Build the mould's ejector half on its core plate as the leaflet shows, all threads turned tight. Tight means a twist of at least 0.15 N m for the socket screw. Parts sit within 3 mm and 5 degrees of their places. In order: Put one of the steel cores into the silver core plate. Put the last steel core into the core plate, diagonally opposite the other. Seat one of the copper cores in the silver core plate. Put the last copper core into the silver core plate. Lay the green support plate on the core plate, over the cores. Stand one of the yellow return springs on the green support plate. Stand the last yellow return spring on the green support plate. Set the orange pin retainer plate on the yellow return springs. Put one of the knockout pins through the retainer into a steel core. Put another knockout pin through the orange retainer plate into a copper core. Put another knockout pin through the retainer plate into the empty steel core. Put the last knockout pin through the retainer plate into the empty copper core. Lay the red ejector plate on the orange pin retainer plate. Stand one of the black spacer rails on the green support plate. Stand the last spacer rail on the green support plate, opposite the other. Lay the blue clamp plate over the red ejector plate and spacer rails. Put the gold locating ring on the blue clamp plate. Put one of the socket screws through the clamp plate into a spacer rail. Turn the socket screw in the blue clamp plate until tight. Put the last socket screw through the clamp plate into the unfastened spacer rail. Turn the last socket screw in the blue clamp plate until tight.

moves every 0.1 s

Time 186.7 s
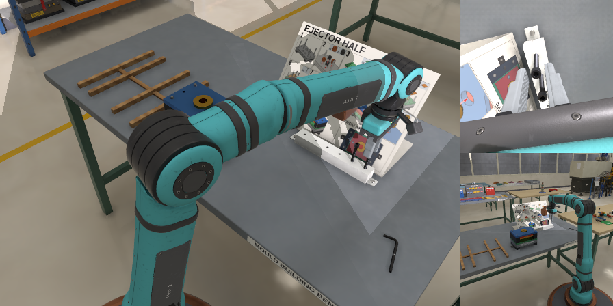C543 R591675435500600500430500428013

hold
hold
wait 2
R499493499
R499481499
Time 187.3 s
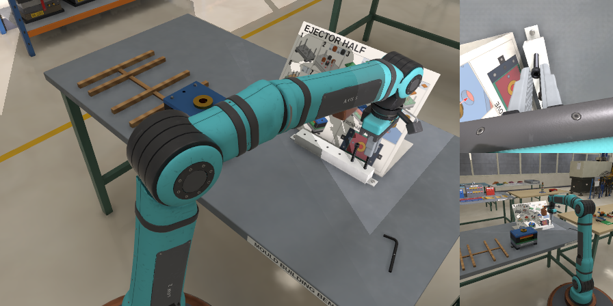C543 R591675435500600500430500428012

R499469499
R499460499
R500453500
R500445500
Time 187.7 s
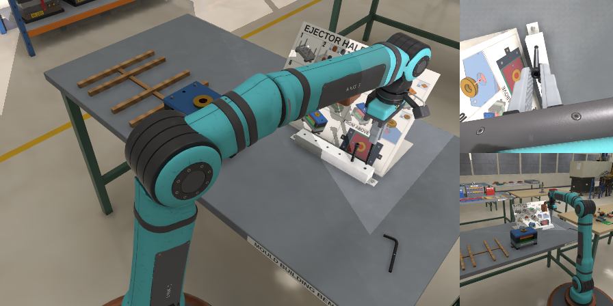C543 R591663435500600500430500428012

R492441501500499500500
R479444505500498500500
R462455509
R447470513500498500500
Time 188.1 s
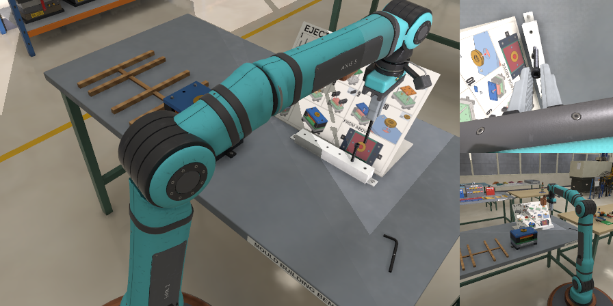C543 R584645437500600500432500427012

R437483516
R433490517
R432493518500498500500
R431493518
